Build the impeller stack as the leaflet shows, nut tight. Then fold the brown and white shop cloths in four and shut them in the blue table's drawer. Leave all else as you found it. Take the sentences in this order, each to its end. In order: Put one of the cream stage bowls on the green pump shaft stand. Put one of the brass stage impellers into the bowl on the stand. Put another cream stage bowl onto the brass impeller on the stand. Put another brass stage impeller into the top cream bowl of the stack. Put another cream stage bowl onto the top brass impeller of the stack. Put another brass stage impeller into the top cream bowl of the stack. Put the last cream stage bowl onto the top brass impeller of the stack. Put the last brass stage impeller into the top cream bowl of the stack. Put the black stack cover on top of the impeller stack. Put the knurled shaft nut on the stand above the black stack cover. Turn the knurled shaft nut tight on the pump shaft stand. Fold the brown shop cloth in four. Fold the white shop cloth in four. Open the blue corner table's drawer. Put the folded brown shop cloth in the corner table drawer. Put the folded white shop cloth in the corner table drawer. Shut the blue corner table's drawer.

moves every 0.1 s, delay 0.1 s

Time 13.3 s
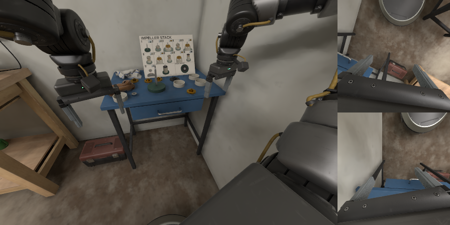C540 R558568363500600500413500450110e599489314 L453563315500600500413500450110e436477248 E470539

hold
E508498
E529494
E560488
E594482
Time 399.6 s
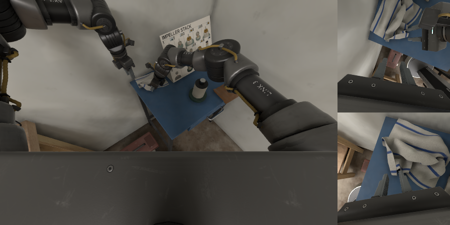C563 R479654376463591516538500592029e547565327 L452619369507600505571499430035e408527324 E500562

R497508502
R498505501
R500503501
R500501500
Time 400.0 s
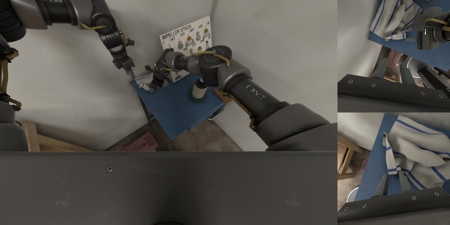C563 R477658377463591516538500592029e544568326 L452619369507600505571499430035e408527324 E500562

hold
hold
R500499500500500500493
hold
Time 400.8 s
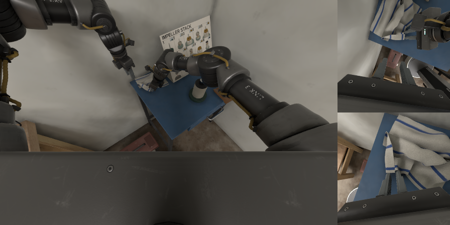C563 R477658377463591516538500592011e543568326 L452619369507600505571499430035e408527324 E500562

R500500500500500500497
R500500500500500500497
R500499500500500500497
hold
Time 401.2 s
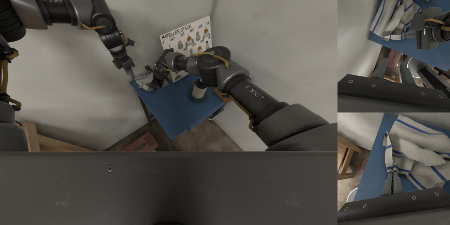C563 R477658377463591516538500592002e543569326 L452619369507600505571499430035e408527324 E500562

hold
hold
R501500500500500500504
hold
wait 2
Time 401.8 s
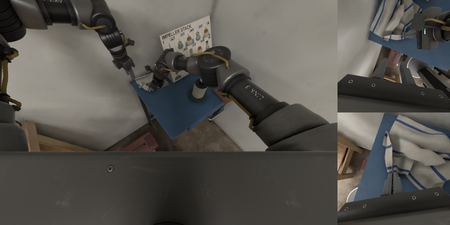C563 R477658377463591516538500592002e543568326 L452619369507600505571499430035e408527324 E500562

hold
hold
R500498500500500500512
R499495500500500499500
R497491501499500498500
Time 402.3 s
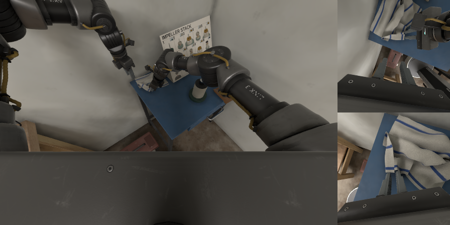C563 R477658377463591516538500592014e543568326 L452619369507600505571499430035e408527324 E500562

R495489501499500497500
R492489502498500497500
R491490503498500496500
R491492502
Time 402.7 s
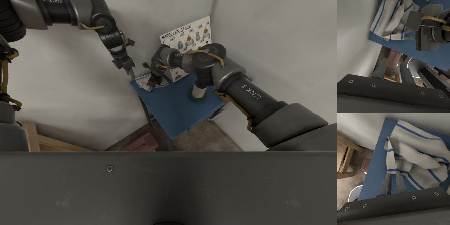C562 R475654378466593514538500592014e538566325 L452619369507600505571499430035e408527324 E500562

R494495502500500498500
hold
R499500500
R500500500
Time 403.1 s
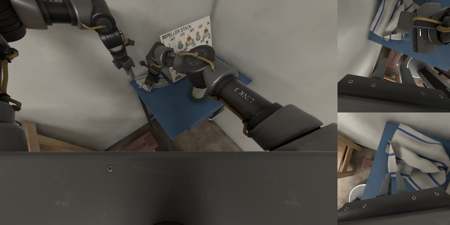C562 R473652379468594513538500592014e530565321 L452619369507600505571499430035e408527324 E500562

hold
hold
R499500500500501500514
R499500501500503501500
R498501501501505501500
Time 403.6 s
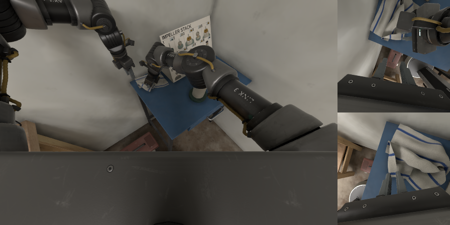C563 R472652379469594514539500592014e530565321 L452619369507600505571499430035e408527324 E500562

R497502502501507502500
R496504501501508502500
R497506501500507502500
R498509500500505501500
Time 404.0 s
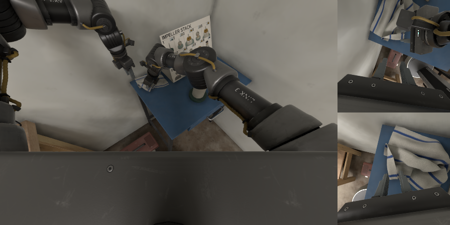C563 R471653380468593518548500588028e531566322 L452619369507600505571499430035e408527324 E500562

R499510501
R499510500501501500500
R500509500
R500507500
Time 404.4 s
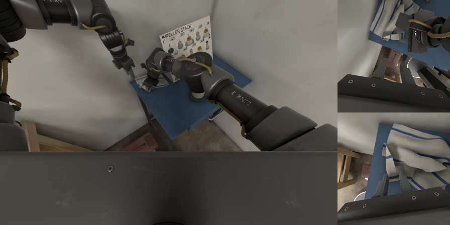C563 R471657380468593519551500586028e529570320 L452619369507600505571499430035e408527324 E500562

R500504501
hold
R500501499
hold
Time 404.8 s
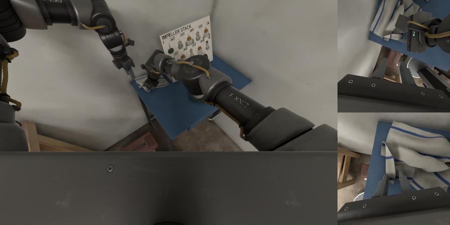C563 R471659380468593520551499586028e528571319 L452619369507600505571499430035e408527324 E500562

hold
hold
hold
R500501500500500500493
hold
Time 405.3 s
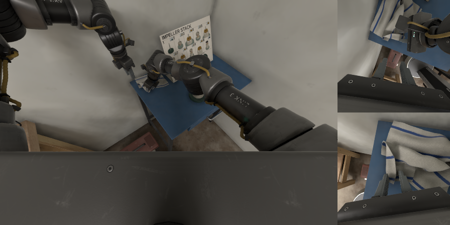C563 R471659380468593520551499586028e528571319 L452619369507600505571499430035e408527324 E500562

R500501500
R500500500500500500493
hold
R500500500500500500495
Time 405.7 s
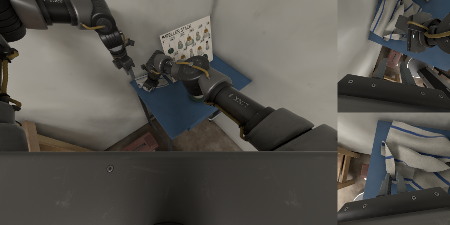C563 R471659380468593520551499586014e528572319 L452619369507600505571499430035e408527324 E500562

hold
R500500499500500500497
hold
R501500500500500500497
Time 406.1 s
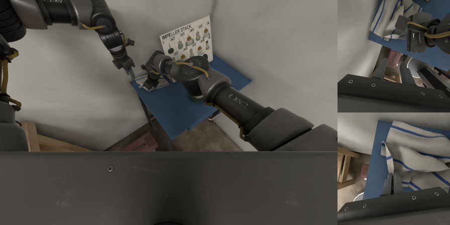C563 R471659380468593519551499586003e528572319 L452619369507600505571499430035e408527324 E500562

hold
R500500500
R499500500500500500504
R500500500
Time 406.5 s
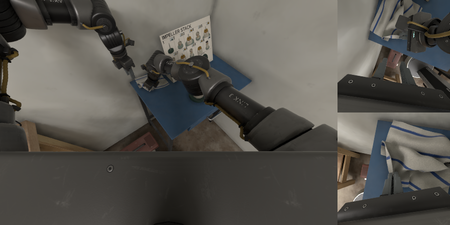C563 R471659380468593519551499586003e528572319 L452619369507600505571499430035e408527324 E500562

hold
R501498499500501500500
R501495498 L500500500500499500500
R503491495500502501500 L500500500500498500500
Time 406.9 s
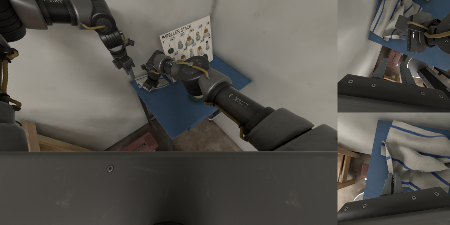C562 R471659380468593520551499586003e528572319 L452619369507600505571499430035e408527324 E500562

R504485491500504501500 L501500500499496500500
R507482487500506501500 L502500500499493500500
R509483480500506500500 L503500499499490500500
R511487476500506500500 L503501499499488500500
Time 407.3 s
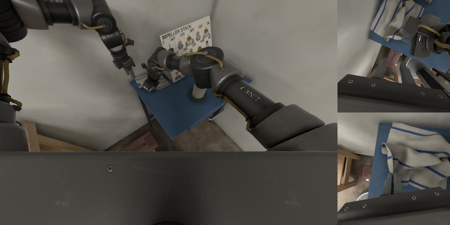C563 R472654376468592522556500583003e538567324 L452619369507600504575498434035e408528324 E500562

R512491471499507499500 L503501499499487500500
R513495470498507498500 L504501499499486500500
R513498468498507498500 L505501499499485500500
R514499468498507498500 L505502499499485500500
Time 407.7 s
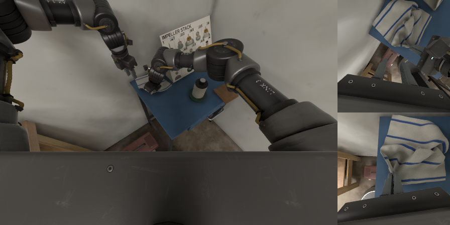C563 R477650366471593524563499578003e550563328 L454620369506600504585497448035e409529325 E500562

R514500467498507498500 L506503499499484500500
R515500469497506498500 L508504498499484500500
R517501469497506497500 L510505497498483500500
R518502469496505496500 L511505497498482500500
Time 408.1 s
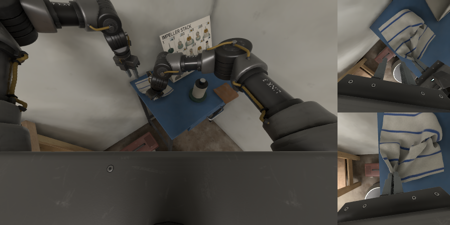C562 R482650353476594524570500572003e556564329 L456621368505600504595496468035e411531326 E500562

R518502469496505496500e504498501 L512506497498481501500
R518502470496505496500 L512506497499481501500
R518502469496505496500 L512506496499481501500
R518502469495504496500 L513506496499480500500
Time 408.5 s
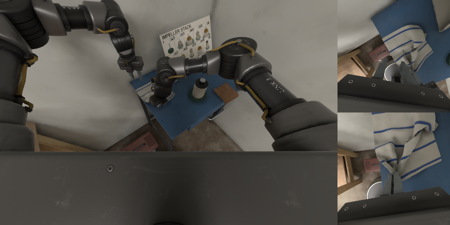C563 R489650341482596521575500566003e559563330 L460623367504600503600497493035e415534327 E500562

R518502470495504496500e504498501 L512507496498481501500
R518503471496503497500e500491501 L513508497499481501500e514503504
R518504471496503497500e499490501 L515508497499481501500e515498503
R518504471496503497500e498490501 L515509496499481501500e515500503
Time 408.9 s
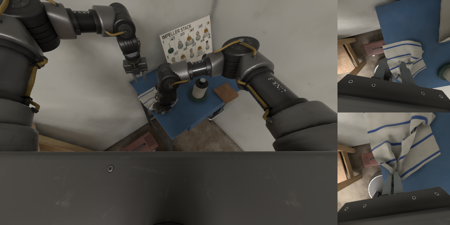C563 R496651329487598516578500562003e560562330 L466626366502600502598498520035e419537329 E500562

R518503472496503497500e497489501 L514509496499481501500e515507504
R517503474496502497500e497491500 L513509496499482501500e512508503
R514503477496502497500e499498500 L512508497499484501500e513507503
R511503482 L510506497499487501500e512502502
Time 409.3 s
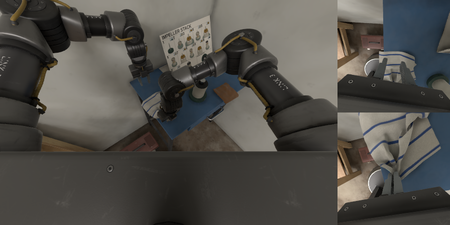C562 R503652318491599512581500559003e560558330 L471630364501600501589499546035e425539330 E500562

R508502487498501498500 L507504498499491500500e509498501
R505501493 L504502499500495500500e504496500
hold
R500500499
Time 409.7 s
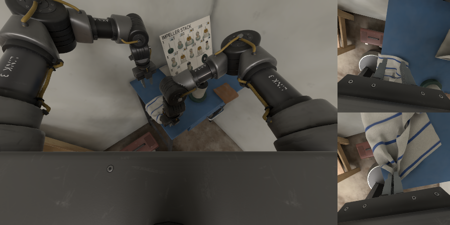C563 R507653312494599509581500558003e559559330 L474632364500600499582500558035e429539331 E500562

hold
L500500500
hold
hold
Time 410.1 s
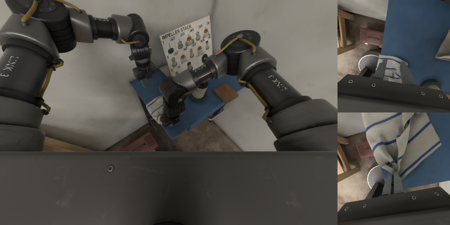C563 R507654312494599509581499558003e560559330 L474632364500600500582500558035e429539331 E500562

hold
R500497501500501500500 L499499499500502500495
R500494502 L498499498501504500500
R500489504500502500500 L496497497502508501500
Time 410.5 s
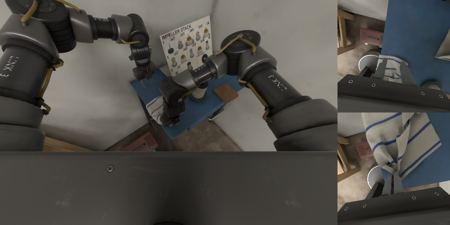C563 R507653312494599509582499558003e560559330 L474632363500600500582500557035e429539331 E500562

R500484505499503500500e500481501 L494496496504512501496
R501479506499505500500e499469502 L492495495505515501500
R501476507499505500500e502468500 L491495493505517501500
R500475507499505500500 L491494493505518502500
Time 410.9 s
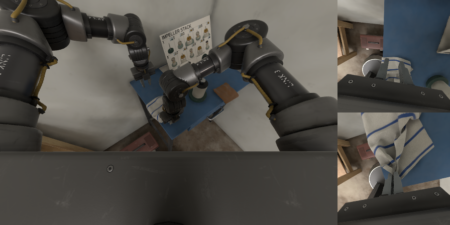C563 R507647314494599509584500554003e560552331 L472630362499600505590499544027e425536330 E500562

R500475508499506500500 L492495494505519502500
R501475509499506500500 L493494495505519502500
R501475509499506500500 L492495494505519502500
R501474509500507501500 L492495493505518501500
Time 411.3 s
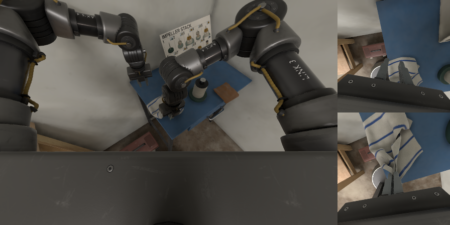C563 R507636317495600508588501548003e562542331 L469628360499599512598499520027e420532328 E500562

R500475509500509501500 L493494492506518500500e483490494
R500475509500511501500 L495493492507517499500e480490493
R501475510499513501500 L496493492508517498500e477493492
R501475510500514502500e507474495 L497494492508517497500e476498492
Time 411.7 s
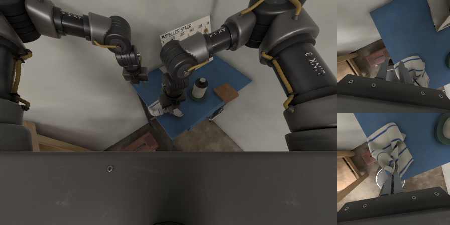C563 R508627321495600508593502537003e564535330 L466626357502598520600499494027e414529326 E500562

R501475510500515502500e506469493 L497493492508517496500e475498491
R501475509500515502500e505472493 L498493492507517496500
R501475510500515502500 L498493491508517497500
R501475510500515502500 L498494491508518497500
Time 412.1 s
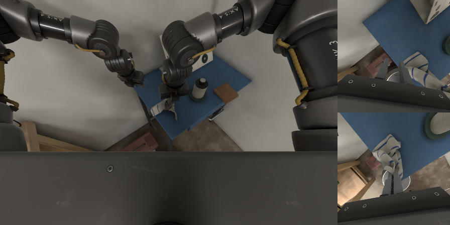C562 R508617325494599509598505518003e567524328 L465623354513595529596496471027e404528322 E500562

R501475510499516502500 L498493491508518497500
R501475510499516502500 L498493492508517496500
R501474510500516502500 L498493491508517496500
R501475510500515502500e505477491 L499493491508517496500
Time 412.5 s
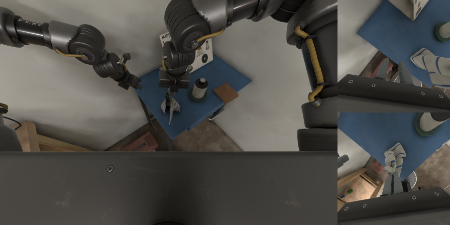C563 R508607329493599510600508496003e570518326 L464620350524590535585497448027e393530317 E500562

R500476509500515502500e503473489 L500493491507516496500
R501477509500516502500e503478490 L501493490507516494500
R500478508499518502500e503486493 L503494490506516493500
R500480509499519502500e503489495 L504495490505516492500
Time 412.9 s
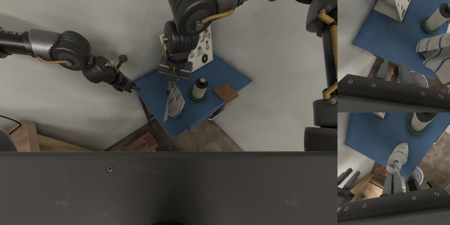C562 R509597332492599512596511475003e572509322 L464618347538585537571499430027e381534311 E500562

R500481508499519502500 L506494491505515491500
R500481508499519502500 L506493490504515491500
R500480507498519502500e501486492 L507493490504515491500
R500480507498519503500e500482489 L506493490505515491500
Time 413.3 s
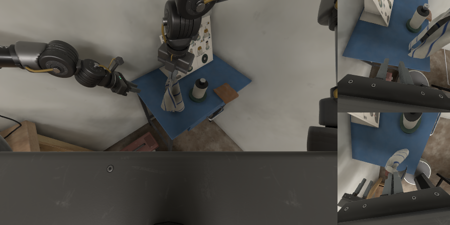C563 R509589336492599512586513450003e573505320 L466616343555577533554497416027e372540303 E500562

R500481508499519503500e500483490 L506493490505515490500
R500481508499519502500 L506493489505514490500
R500481507498519502500 L506493490505514491500
R500483507498517502500e498489493 L505495490504513492500
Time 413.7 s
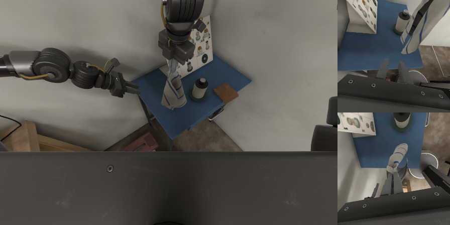C562 R509581339492599512569514429003e573499317 L469613339570567525536497407027e366545297 E500562

R500485506499514502500e497486490 L504495492503512493500
R500489504500510501500e497488492 L503496493502509495500
R500493502500507501500e499495496 L502497496502505496500
R500497501
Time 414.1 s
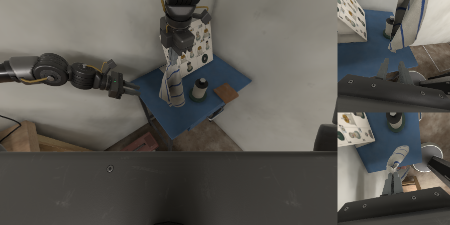C563 R509575341492599512553514416003e572494313 L470611335579559516520499402027e363548294 E500562

L501500499500501499500
hold
L500500500
hold
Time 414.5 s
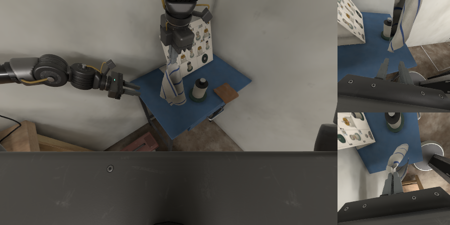C563 R508574342492599512550514415003e572494313 L470610335581557514518500402027e363549294 E500562

hold
hold
hold
hold
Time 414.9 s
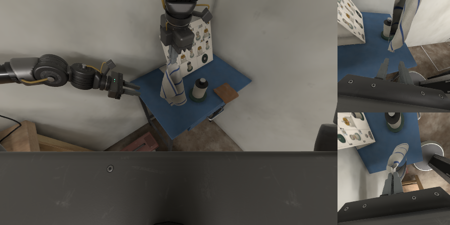C562 R508574342492599512550514415003e572494313 L470610335581557514518500402027e363549294 E500562

hold
hold
hold
hold
